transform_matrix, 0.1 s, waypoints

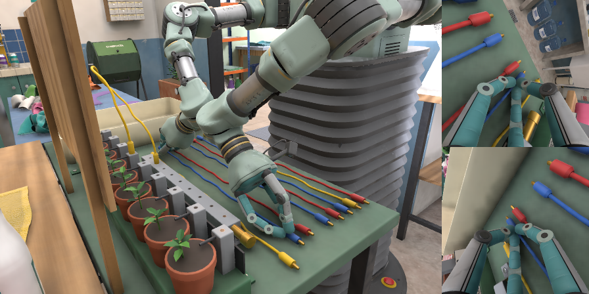R 505 -235 15, 11 -76 -64, -9 63 -77, 2, tips 0 -9 147, 9 2 147, -7 3 147. L 504 247 14, -1 76 -64, -1 64 76, 3, tips 0 10 147, 9 -3 147, -8 -3 147. Base. Camera 826 552 348, -51 -77 -38, -82 57 -5
right matrix: -0.989 -0.093 0.114 0.505 -0.147 0.635 -0.759 -0.235 -0.002 -0.767 -0.641 0.015; gripper: 0.002; thumb: 0.000 -0.009 0.147; index: 0.009 0.002 0.147; middle: -0.007 0.003 0.147
left matrix: -1.000 -0.006 -0.006 0.504 -0.008 0.644 0.765 0.247 -0.001 0.765 -0.644 0.014; gripper: 0.003; thumb: 0.000 0.010 0.147; index: 0.009 -0.003 0.147; middle: -0.008 -0.003 0.147
base: 0.000 0.000 0.000

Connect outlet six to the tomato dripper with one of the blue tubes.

right matrix: -0.996 -0.035 0.084 0.506 -0.080 0.771 -0.632 -0.235 -0.042 -0.636 -0.771 0.044; gripper: 0.000; thumb: 0.000 -0.003 0.144; index: -0.001 0.000 0.143; middle: 0.001 0.000 0.143
left matrix: -0.998 -0.069 -0.016 0.505 -0.063 0.766 0.639 0.247 -0.031 0.639 -0.769 0.058; gripper: 0.000; thumb: 0.000 0.003 0.144; index: -0.001 0.000 0.142; middle: 0.001 0.000 0.142
